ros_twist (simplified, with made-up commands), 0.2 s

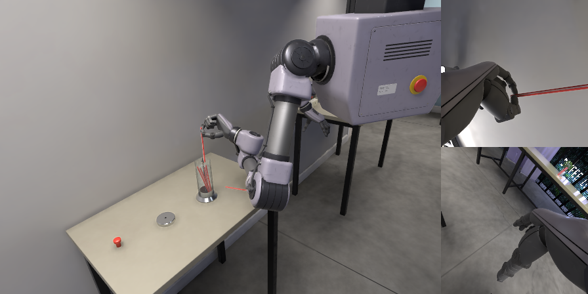R 587 -185 134, 6 1 -100, -56 -82 -4, 96, tips 15 -12 123, 26 105 124, 5 106 125, -16 106 122, -40 102 103. L 362 457 341, 19 98 -2, -89 16 -43, 0, tips 16 -37 108, 21 -53 109, 5 -44 66, -12 -42 59, -27 -39 53. Base. Camera -656 560 763, 88 -16 -45, -21 -97 -8

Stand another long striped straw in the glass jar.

right_twist: {linear: {x: 0.000, y: 0.000, z: 0.000}, angular: {x: 0.00, y: 0.00, z: 0.00}}
right_gripper: {position: 0.096}
right_thumb: {thumb_x: 0.000, thumb_y: 0.000, thumb_z: 0.000}
right_index: {index_x: 0.000, index_y: 0.000, index_z: 0.000}
right_middle: {middle_x: 0.000, middle_y: 0.000, middle_z: 0.000}
right_ring: {ring_x: 0.000, ring_y: 0.000, ring_z: 0.000}
right_little: {little_x: 0.000, little_y: 0.000, little_z: 0.000}
left_twist: {linear: {x: -0.002, y: -0.001, z: -0.182}, angular: {x: 0.00, y: -0.02, z: 0.00}}
left_gripper: {position: 0.000}
left_thumb: {thumb_x: 0.000, thumb_y: 0.000, thumb_z: 0.000}
left_index: {index_x: 0.000, index_y: 0.000, index_z: 0.000}
left_middle: {middle_x: 0.000, middle_y: 0.000, middle_z: 0.000}
left_ring: {ring_x: 0.000, ring_y: 0.000, ring_z: 0.000}
left_little: {little_x: 0.000, little_y: 0.000, little_z: 0.000}
cmd_vel: {linear: {x: 0.000, y: 0.000}, angular: {z: 0.00}}
